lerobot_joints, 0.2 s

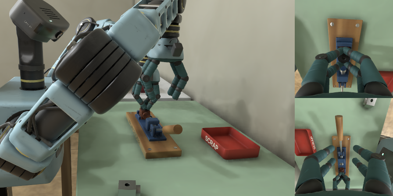R joints 145 37 -101 90 -46 112 57, 380 -163 1036, 0 0 -100, -100 0 0, 43, tips 19 -29 131, 19 30 131, -19 30 131, -19 -30 131. L joints 150 19 -119 96 -36 85 61, 394 50 937, 0 0 -100, 100 3 0, 0, tips 20 3 130, 19 -5 130, -19 -7 129, -19 6 131. Torso joints 448. Base. Camera 192 -729 1186, 25 93 -27, 97 -24 6
{"right_j1.pos": 144.8, "right_j2.pos": 37.3, "right_j3.pos": -101.2, "right_j4.pos": 89.6, "right_j5.pos": -45.8, "right_j6.pos": 112.2, "right_j7.pos": 56.7, "right_grip.pos": 38, "right_thumb_x.pos": 18.6, "right_thumb_y.pos": -29.2, "right_thumb_z.pos": 131.2, "right_index_x.pos": 18.6, "right_index_y.pos": 29.6, "right_index_z.pos": 131.3, "right_middle_x.pos": -18.6, "right_middle_y.pos": 29.6, "right_middle_z.pos": 131.3, "right_ring_x.pos": -18.6, "right_ring_y.pos": -29.6, "right_ring_z.pos": 131.3, "left_j1.pos": 149.5, "left_j2.pos": 19.5, "left_j3.pos": -119.1, "left_j4.pos": 95.7, "left_j5.pos": -36.0, "left_j6.pos": 85.2, "left_j7.pos": 60.6, "left_grip.pos": 0, "left_thumb_x.pos": 19.7, "left_thumb_y.pos": 3.1, "left_thumb_z.pos": 129.7, "left_index_x.pos": 18.6, "left_index_y.pos": -4.5, "left_index_z.pos": 130.2, "left_middle_x.pos": -18.6, "left_middle_y.pos": -6.7, "left_middle_z.pos": 129.4, "left_ring_x.pos": -18.6, "left_ring_y.pos": 5.7, "left_ring_z.pos": 131.0, "t1.pos": 447.8, "forward.pos": 0.0, "left.pos": 0.0, "turn_left.pos": 0.0}

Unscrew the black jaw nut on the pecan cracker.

{"right_j1.pos": 144.8, "right_j2.pos": 37.4, "right_j3.pos": -101.2, "right_j4.pos": 89.8, "right_j5.pos": -45.8, "right_j6.pos": 112.1, "right_j7.pos": 56.8, "right_grip.pos": 38, "right_thumb_x.pos": 18.6, "right_thumb_y.pos": -29.4, "right_thumb_z.pos": 131.3, "right_index_x.pos": 18.6, "right_index_y.pos": 30.2, "right_index_z.pos": 131.4, "right_middle_x.pos": -18.6, "right_middle_y.pos": 30.2, "right_middle_z.pos": 131.4, "right_ring_x.pos": -18.6, "right_ring_y.pos": -30.2, "right_ring_z.pos": 131.4, "left_j1.pos": 151.7, "left_j2.pos": 18.4, "left_j3.pos": -121.3, "left_j4.pos": 95.6, "left_j5.pos": -33.8, "left_j6.pos": 84.5, "left_j7.pos": 93.6, "left_grip.pos": 0, "left_thumb_x.pos": 18.3, "left_thumb_y.pos": -6.5, "left_thumb_z.pos": 124.9, "left_index_x.pos": 18.6, "left_index_y.pos": 13.0, "left_index_z.pos": 120.0, "left_middle_x.pos": -18.6, "left_middle_y.pos": 9.0, "left_middle_z.pos": 120.9, "left_ring_x.pos": -18.6, "left_ring_y.pos": -13.7, "left_ring_z.pos": 120.1, "t1.pos": 448.3, "forward.pos": -0.2, "left.pos": 0.0, "turn_left.pos": 0.0}
